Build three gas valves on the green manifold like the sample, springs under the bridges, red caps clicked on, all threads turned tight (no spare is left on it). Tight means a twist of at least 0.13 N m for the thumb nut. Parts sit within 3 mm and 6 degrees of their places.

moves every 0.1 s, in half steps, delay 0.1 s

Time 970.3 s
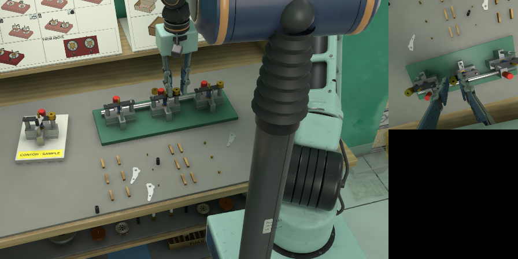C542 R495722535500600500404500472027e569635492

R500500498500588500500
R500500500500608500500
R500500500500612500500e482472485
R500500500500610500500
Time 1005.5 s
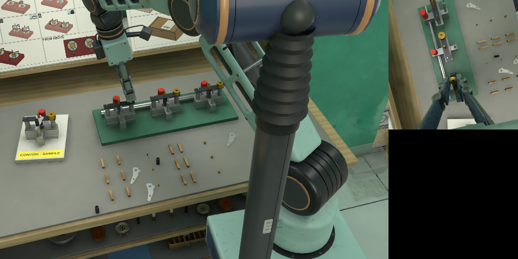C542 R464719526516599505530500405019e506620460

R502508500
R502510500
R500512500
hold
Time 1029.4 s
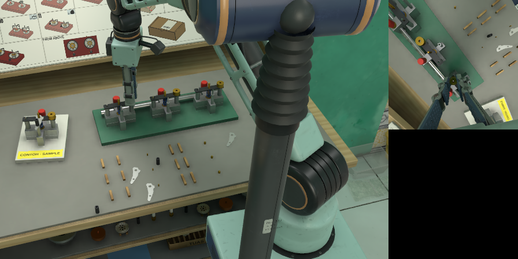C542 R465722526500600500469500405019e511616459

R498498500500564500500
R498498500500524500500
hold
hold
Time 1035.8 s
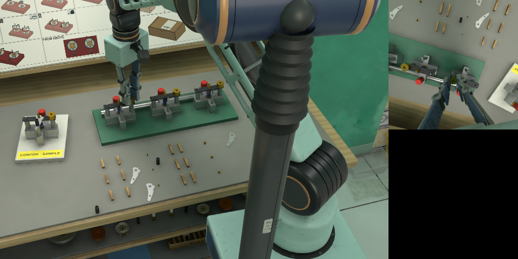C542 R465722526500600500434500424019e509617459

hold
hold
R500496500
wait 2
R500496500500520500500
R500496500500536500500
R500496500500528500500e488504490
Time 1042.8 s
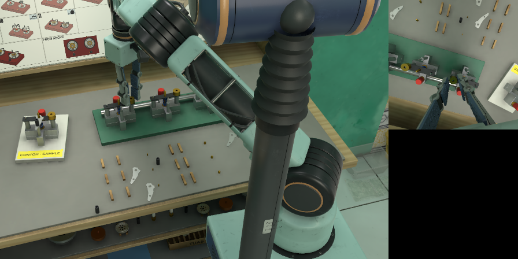C542 R465722526500600500434500424025e491626446

R500488500
R500468498
R503452482498494500540
R506450452497482495500
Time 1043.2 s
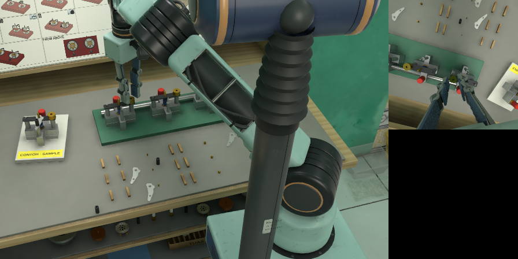C542 R465717525500600500435500424025e492623444

R509466424495474493500
R512494407493468491500e508466439
R512518405494466489500
R512532405494466489500
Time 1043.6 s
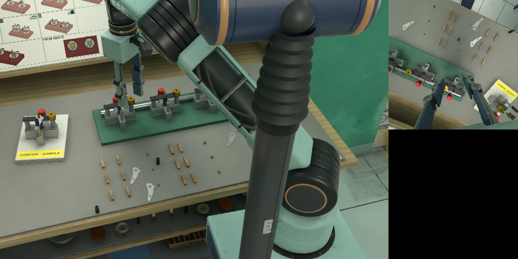C542 R467712511505600497449500414056e495617435

R512540407494468489500
R511546411496468489500
R510550417496470489500
R511558421498472489500
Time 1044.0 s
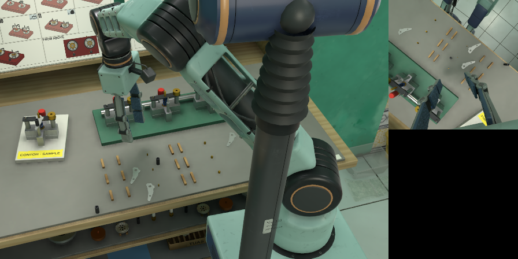C542 R470722488515599497475500403065e496612421

R508558439497478491500
R505552458499486494500
R504540478498494498500
R501520492498498500500
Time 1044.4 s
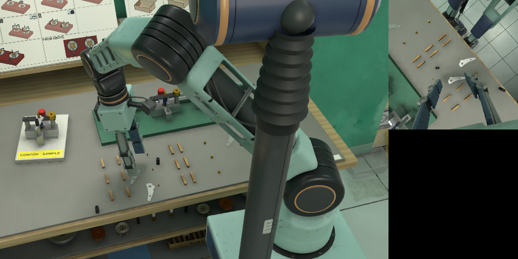C542 R471734476521598498489501401065e493614416

R500508500
hold
hold
hold
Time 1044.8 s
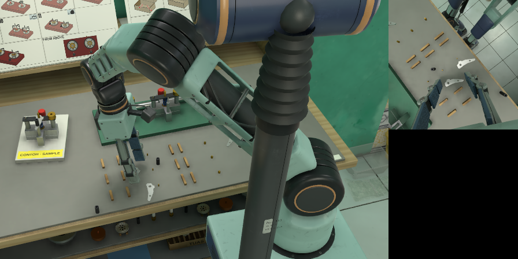C542 R471736476521598498490500401065e493615417

R500510502
R500522502
R498524502
R500518500
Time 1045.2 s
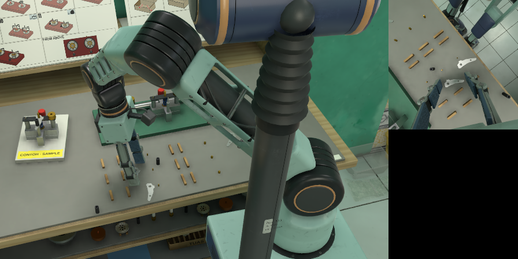C542 R471739476521598498490500401065e491617418

hold
R500502500
R500502500500500500485
hold
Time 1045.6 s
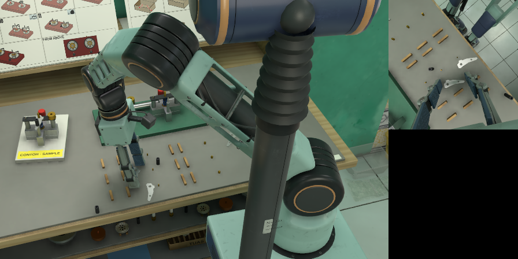C542 R471740476521598498490500401063e491617418

hold
hold
hold
hold
R500492498
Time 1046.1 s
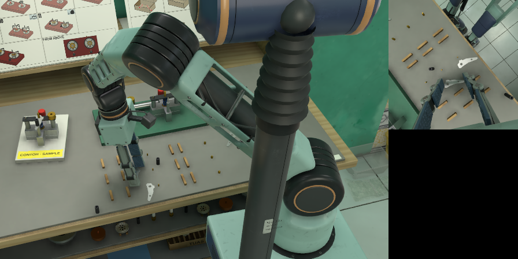C542 R471740476521598498490500401054e491617418

R500472498
R500466500
R500480500
hold
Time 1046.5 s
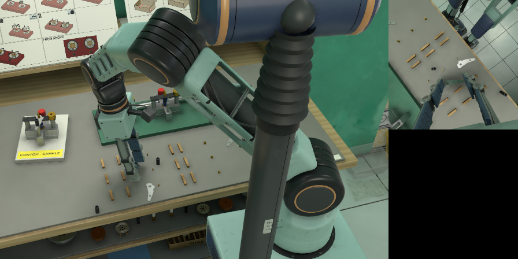C542 R471735476520598498490500401054e493615417

hold
R499482508500498500500
R495462519500496500500
R489448541500490500500
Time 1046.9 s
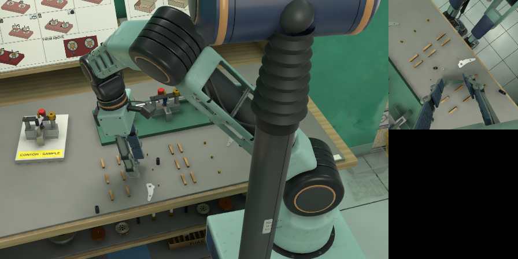C542 R471731478521598498491500400054e494613417

R483444564500482500500
R479446578500480500500e494510534
R478454581500478500500
R478462583500476500500
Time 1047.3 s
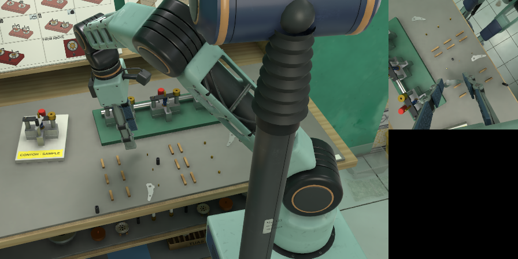C542 R466719494521598501506500400054e494615425

R479468588500476500500
R477474589502476500500
R477480587502476502500
R482494570500480502500
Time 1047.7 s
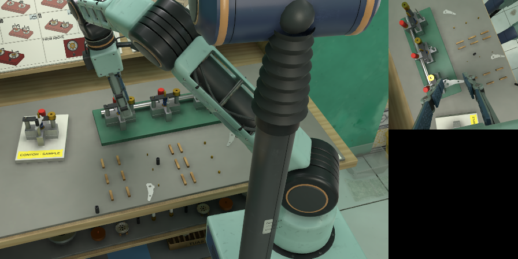C542 R462713513521598505524500403054e491621437

R488506549500486500500
R492514523502494500500
R497512508
R500508500
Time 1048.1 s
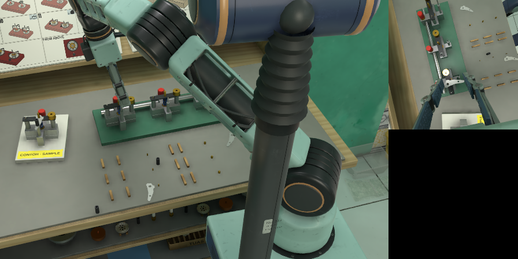C542 R460715520520598506530500405054e490625443

hold
hold
R500500500
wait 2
R500504500
R498510500
